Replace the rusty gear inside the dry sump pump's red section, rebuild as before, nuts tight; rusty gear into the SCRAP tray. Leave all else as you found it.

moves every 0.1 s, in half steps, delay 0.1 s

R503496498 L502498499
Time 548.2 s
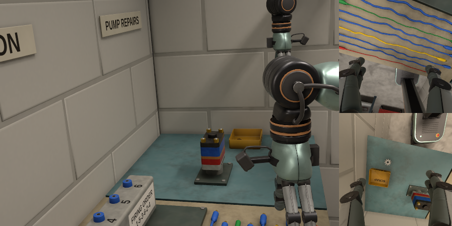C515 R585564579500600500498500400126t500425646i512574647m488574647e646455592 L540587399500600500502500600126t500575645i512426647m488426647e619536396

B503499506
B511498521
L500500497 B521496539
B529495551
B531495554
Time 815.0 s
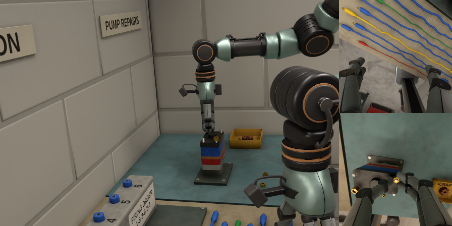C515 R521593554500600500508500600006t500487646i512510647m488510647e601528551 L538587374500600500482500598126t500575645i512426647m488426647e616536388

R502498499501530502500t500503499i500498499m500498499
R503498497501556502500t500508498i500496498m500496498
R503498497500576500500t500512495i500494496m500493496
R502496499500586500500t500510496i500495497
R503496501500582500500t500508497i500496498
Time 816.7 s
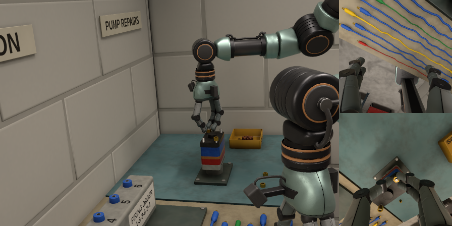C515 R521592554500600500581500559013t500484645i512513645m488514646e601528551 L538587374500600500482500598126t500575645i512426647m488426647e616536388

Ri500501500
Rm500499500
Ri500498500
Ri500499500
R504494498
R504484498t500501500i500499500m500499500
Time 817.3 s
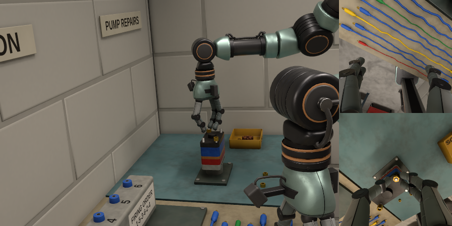C515 R521592554500600499580500560018t500482646i512517647m488517647e601528551 L538587374500600500482500598126t500575645i512426647m488426647e616536388

R504472498503498501500
R503466497501484502500m500499500
R502466495500468500500i500499500
R503478492500448500500
R503492488500428500500
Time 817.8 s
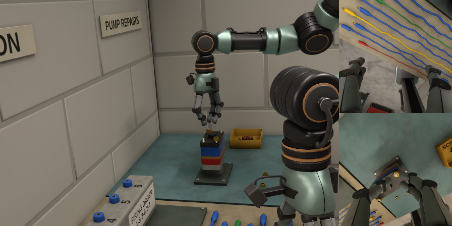C515 R521585554500600500572500570016t500483645i512516647m488516647e601527553 L538587374500600500482500598126t500575645i512426647m488426647e616536388

R504498485500406500500
R505496481500390500500
R505496481500384500500
R505498482500382500500
R505498482500382500500
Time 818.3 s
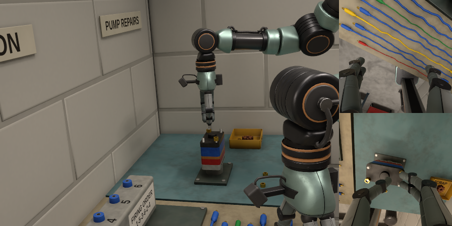C515 R521584550500600500492500600016t500483645i512516647m488516647e602528552 L538587374500600500482500598126t500575645i512426647m488426647e616536388

R505498482500384500500
R505498481500382500500
R505498481500382500500
R505496481500382500500
R505496482500382500500
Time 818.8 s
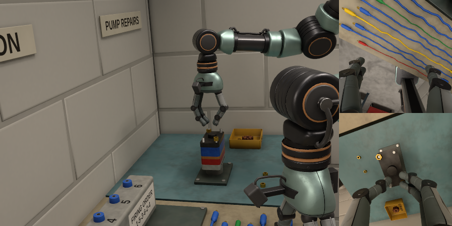C515 R522584545500600500408500539016t500483645i512516647m488516647e602530549 L538587374500600500482500598126t500575645i512426647m488426647e616536388

R505498482500380500500
R505498482500382500500
R505496481500382500500
R505496481500384500500
R505498481500384500500
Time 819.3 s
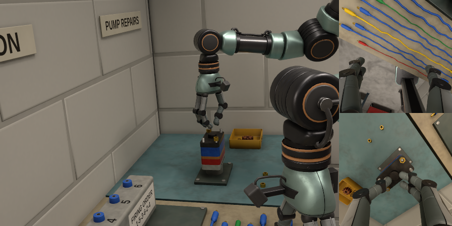C515 R523584540500600500424500435016t500483645i512516647m488516647e602531547 L538587374500600500482500598126t500575645i512426647m488426647e616536388

R505498482500382500500
R505498482500382500500
R505496481500382500500
R505496481500382500500
R503498481500382500500
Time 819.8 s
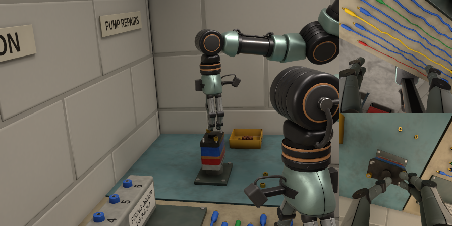C515 R524584535500600500523500403016t500483645i512516647m488516647e603533544 L538587374500600500482500598126t500575645i512426647m488426647e616536388

R504498483500384500500
R504498483500388500500
R504498485500408500500
R504502489500428500500
R504518494500452500500
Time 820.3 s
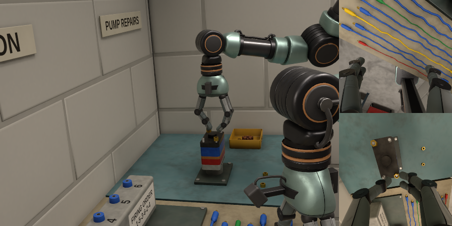C515 R524584531500600500594500467016t500483645i512516647m488516647e603535540 L538587374500600500482500598126t500575645i512426647m488426647e616536388

R505534496500474500500
R503532497500490500500
R504524498500496500500
R502510499
hold
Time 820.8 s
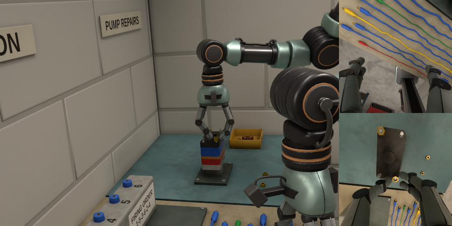C515 R524591530501600500600499491016t500483645i512516647m488516647e603536538 L538587374500600500482500598126t500575645i512426647m488426647e616536388

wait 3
R501498502
hold
hold
R502498499
hold
hold
R502498499501498502500t500505500i500495500m500495500
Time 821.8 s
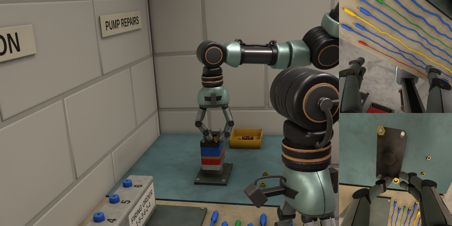C515 R524592530501600500600499491016t500483645i512516647m488516647e603536538 L538587374500600500482500598126t500575645i512426647m488426647e616536388

R502498499500496500500
Rt500505500i500495500m500495500
R504498498500500500500t500501500i500495500m500495500
R504498498500502500500i500495500m500495500
R504498498500510500500t500499500i500494500m500495500
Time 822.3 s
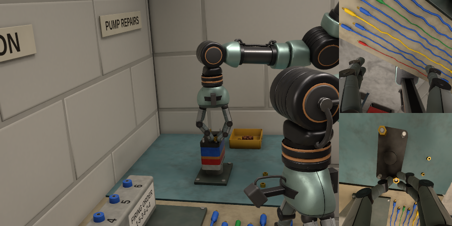C515 R524592530500600500600500493007t500487646i512510647m488511647e603536538 L538587374500600500482500598126t500575645i512426647m488426647e616536388

R502498499501540502500t500502499i500499499m500499499
R503498501501572502500t500507498i500497498m500497498
R502498499500596500500t500511496i500494497m500494497
R502498499500610500500t500513494i500492496m500492496
R504498498500616500500t500510495i500493497m500493497
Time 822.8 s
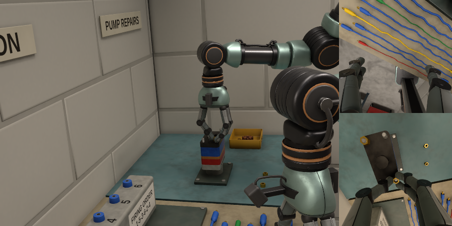C515 R524592530500600500585500447003t500488646i512507646m488507646e603536538 L538587374500600500482500598126t500575645i512426647m488426647e616536388

R504496498500614500500t500511495i500492497m500493497
R504496498501616502500t500512495i500492497m500493497
R504496498501618502500
R504496498500616500500m500492497
R503496497500618500500
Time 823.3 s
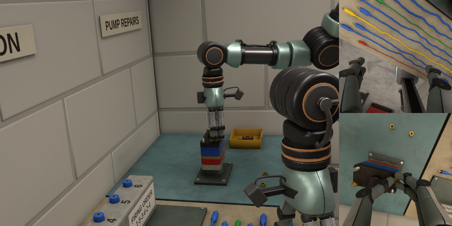C515 R524592531500600500494500400001t500489645i512506646m488507646e604536538 L538587374500600500482500598126t500575645i512426647m488426647e616536388

R503496497500618500500
R503496497501616502500
R503498497501616502500
R501498497500618500500
R501496497500620500500
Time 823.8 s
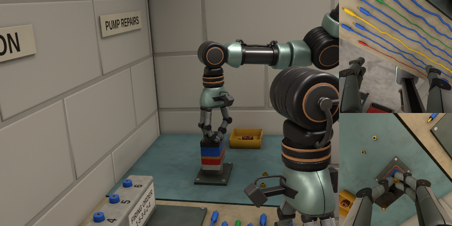C515 R525592530500600500409500459000t500489645i512506646m488506646e604536538 L538587374500600500482500598126t500575645i512426647m488426647e616536388

R501496497500616500500
R501498497501616502500
R501498497501616502500
R502496499500616500500
R500498500500616500500
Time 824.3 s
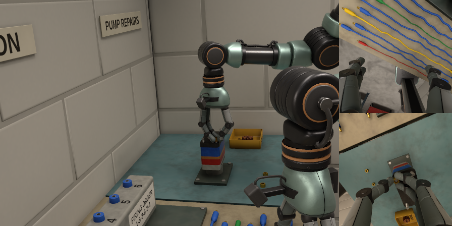C515 R525592530500600500422500563000t500489645i512506646m488506646e604536538 L538587374500600500482500598126t500575645i512426647m488426647e616536388

R500498500500618500500
R500496500500616500500
R500498500500616500500
R501498502502618499500
R503496501503618501500
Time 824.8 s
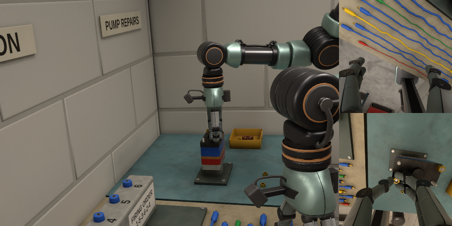C515 R524592530500600499519500598000t500489645i512506646m488507646e604536538 L538587374500600500482500598126t500575645i512426647m488426647e616536388

R503498501501614502500
R503498501500606500500
R503496501500588500500
R504498500500554500500t500510495i500495498m500494497
Rt500508496i500496498m500495497
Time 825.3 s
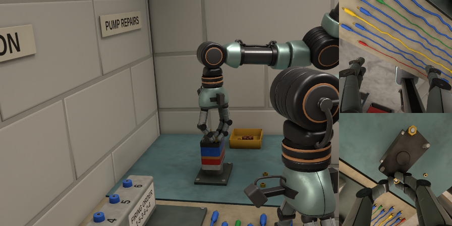C515 R524592530500600500593500538000t500489645i512506646m488507646e603536538 L538587374500600500482500598126t500575645i512426647m488426647e616536388

Rm500495498
R504496498500500500500t500510496m500494498
Rt500512495i500494497m500493497
Rt500509496i500495498m500495498
R504496498500498500500t500503499i500498499m500498499
R504494498500492500500t500499500i500501500m500501500
R504494498500462500500t500498500i500502500m500502500
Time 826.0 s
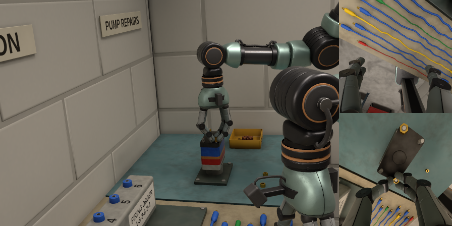C515 R524592530500600500595500531002t500488646i512506646m488507646e604536538 L538587374500600500482500598126t500575645i512426647m488426647e616536388

R502494499500430500500t500497500i500504500m500504500
R502494499500406500500t500496500i500504500m500505500
R502496499500392500500t500496499i500508500m500508500
R502498499500388500500i500506500m500507500
R504498498498386501500t500501500m500504500
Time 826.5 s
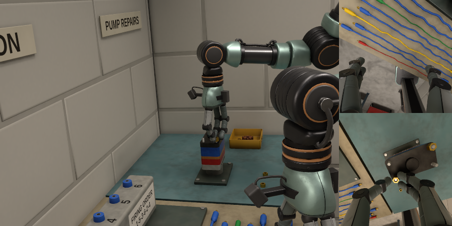C515 R524592530500600500547500588014t500482645i512513646m488514646e603536538 L538587374500600500482500598126t500575645i512426647m488426647e616536388

R504498498498386501500t500501500
R504498500500384500500
R503498501500386500500
R502498499500386500500
R502498499500386500500
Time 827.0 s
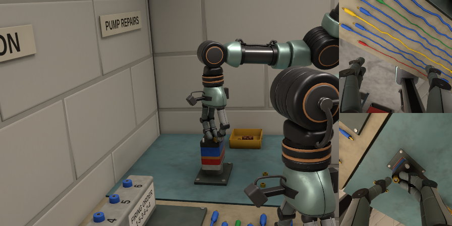C515 R524592530500600500446500584016t500483645i512516646m488516646e604536538 L538587374500600500482500598126t500575645i512426647m488426647e616536388

R502498499500384500500
R503496501498386501500
R504496500498384501500
R503498501500386500500
R502498499500388500500
